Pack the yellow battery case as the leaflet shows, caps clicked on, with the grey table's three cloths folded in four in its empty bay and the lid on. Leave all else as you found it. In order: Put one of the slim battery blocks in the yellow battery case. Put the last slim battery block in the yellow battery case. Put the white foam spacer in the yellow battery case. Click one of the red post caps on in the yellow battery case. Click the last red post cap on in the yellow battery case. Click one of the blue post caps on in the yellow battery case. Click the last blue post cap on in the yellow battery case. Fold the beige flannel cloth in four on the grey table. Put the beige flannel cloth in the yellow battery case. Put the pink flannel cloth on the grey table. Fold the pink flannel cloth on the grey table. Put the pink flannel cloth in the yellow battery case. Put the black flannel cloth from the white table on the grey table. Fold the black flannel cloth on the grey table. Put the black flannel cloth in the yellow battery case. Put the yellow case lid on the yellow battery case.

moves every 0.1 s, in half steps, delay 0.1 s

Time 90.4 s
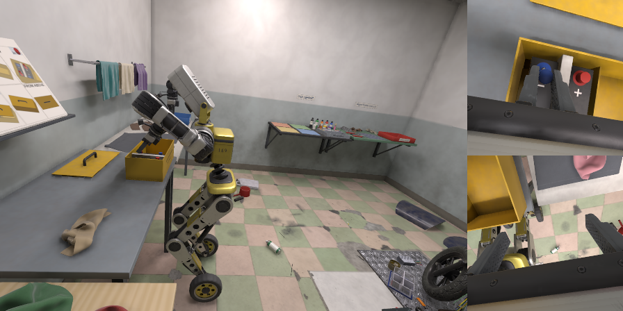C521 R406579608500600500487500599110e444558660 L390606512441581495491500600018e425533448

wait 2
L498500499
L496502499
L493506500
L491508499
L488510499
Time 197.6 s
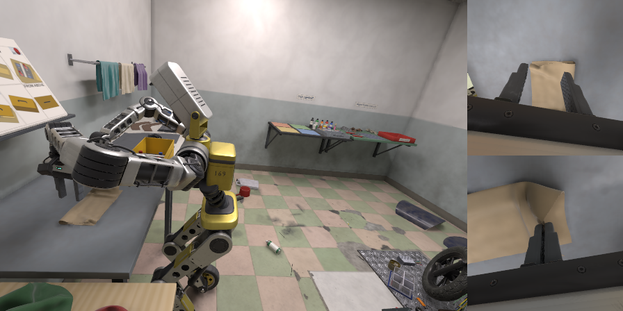C521 R372632461500600500494500600002e399548522 L382607398500600500401500513049e437550351

R501508496
R501510496
R501512496497500501500
R501514496
R501514496
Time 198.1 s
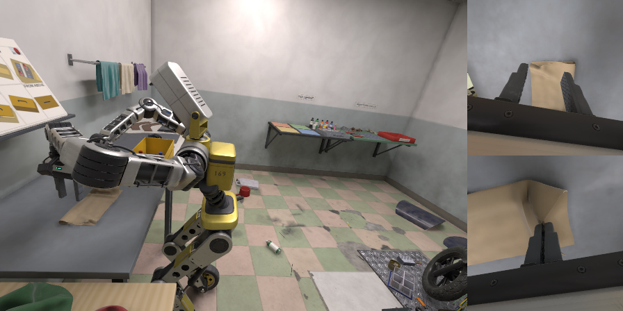C521 R372634460500600499494501600002e398550521 L382607398500600500401500513049e437550351

R502512494
R501508496
R498504499500500500523
R498502499
hold
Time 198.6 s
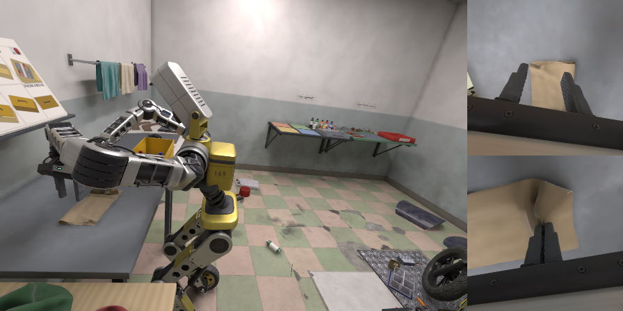C521 R373637459500600499494501600002e398551520 L382607398500600500401500513049e437550351

hold
R502500501500500500525
hold
R500500500
hold
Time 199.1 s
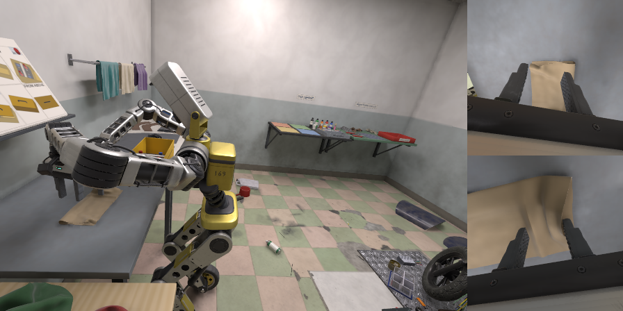C521 R373637459500600499494501600050e398551520 L382607398500600500401500513049e437550351

R500500500500500500520
R500500500
hold
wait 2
R499500502498500499500
R499502504497500501495
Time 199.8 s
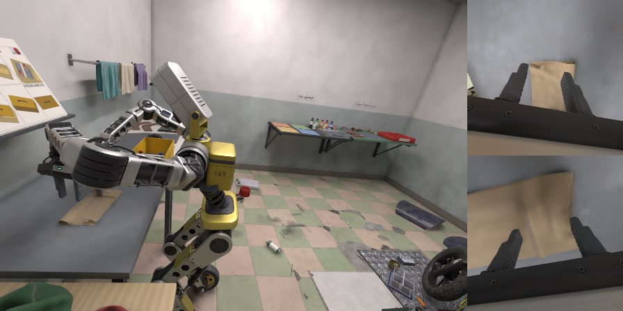C521 R373637459500600499494501600070e398551520 L382607398500600500401500513049e437550351

R499504512
R499504516498500499497
R500510514498500499500
R499516512
R499518509
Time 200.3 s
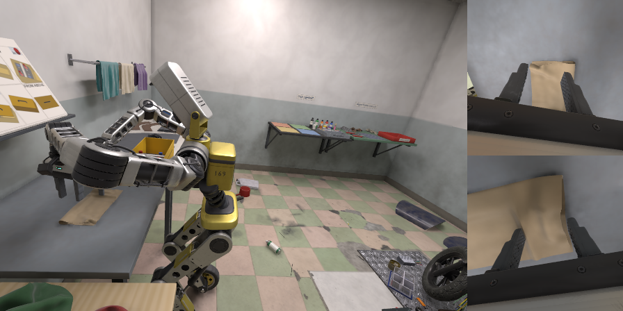C521 R372639462500600497494503600062e397552523 L382607398500600500401500513049e437550351

R499518504
R500512500
R501508498
R499508497498500499500
R501508496498500499495
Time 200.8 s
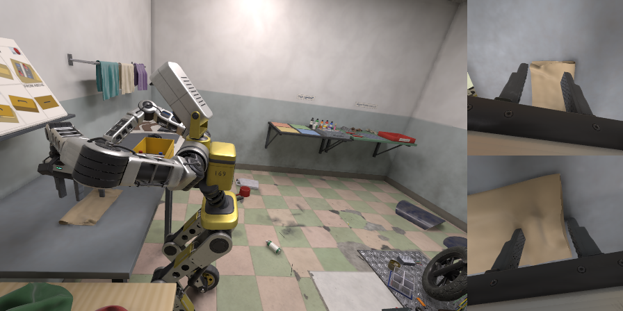C521 R372642463500600497494503600062e397553524 L382607398500600500401500513049e437550351

R500508493497500501500
R501508491497500501494
R501508488
R501508488496500499493
R502508489
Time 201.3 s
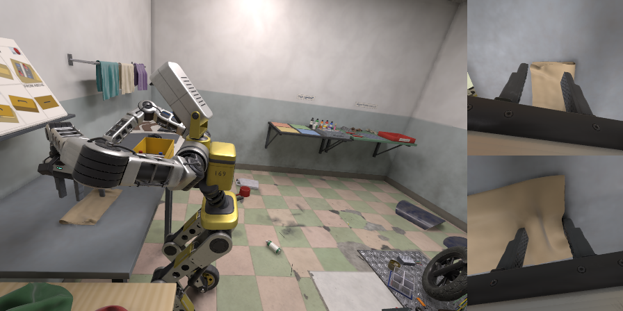C521 R372642462500600497494503600046e397553523 L382607398500600500401500513049e437550351

R502508489496500499495
R502508487
R502508487496500499494
R502508487
R502508487496500499494
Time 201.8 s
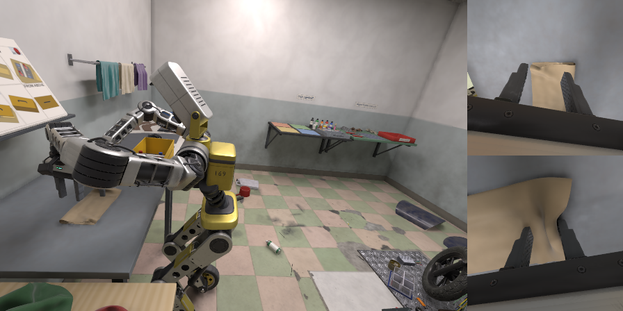C521 R372641461500600496495504600037e397554523 L382607398500600500401500513049e437550351

R503508485
R503508488496500499494
R503508488494500498500
R502508489494500498494
R503510488
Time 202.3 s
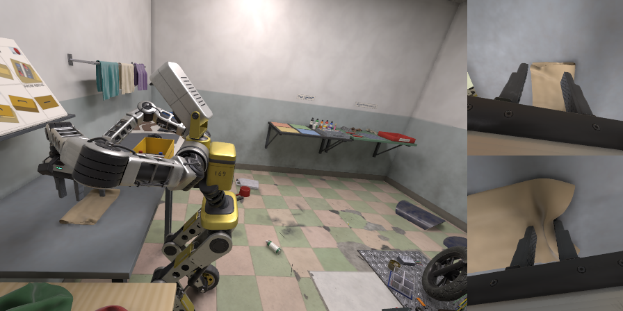C521 R372641459500600494495506600021e396554522 L382607399500600500401500513049e437550351

R503510488496500499495
R503510485
R503508485496498499493
R503510485
R501510491498500499494
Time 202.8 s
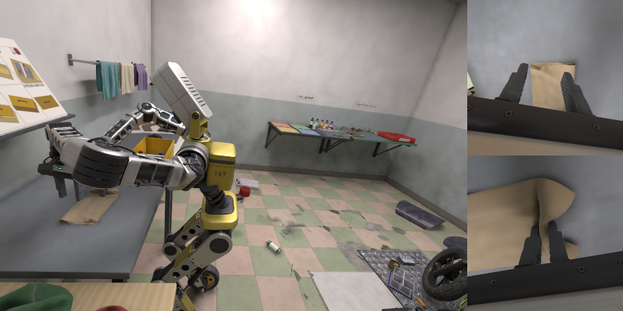C521 R372641458500600492494508600012e396555522 L382607398500600500401500513049e437550351

R502510489498500499494
R502510494
hold
hold
R501510498500500500490
hold
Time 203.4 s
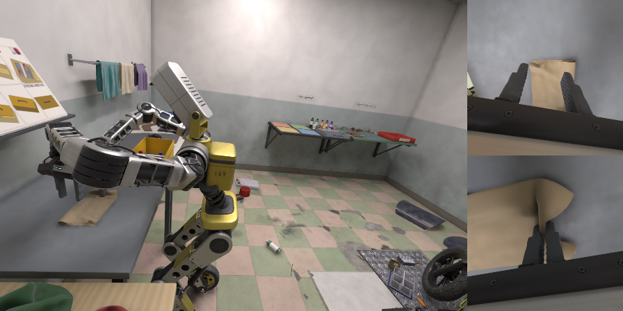C521 R372641456500600491494509599005e396555521 L382607398500600500401500513049e437550351

hold
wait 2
R502506501e501496496 L500496500
R502494501e501484496 L500486500e500484500
R503476499e499470497 L498470499e500468500
R501458498e501458498 L500456500e500458500
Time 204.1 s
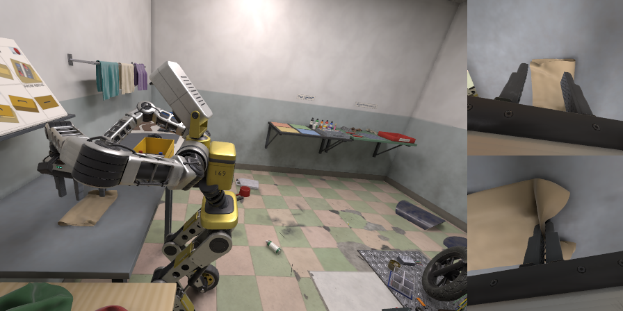C521 R372641456500600491494509599004e396554521 L382606398500600500401500513049e437549351

R500448500e502452501 L500448500e500456500
R500450500e502454501 L500450500e500456500
R500456500e500458500 L500458500e500458500
R500460500e500460500 L500460500e500458500
R500458500e500458500 L500460500e500458500
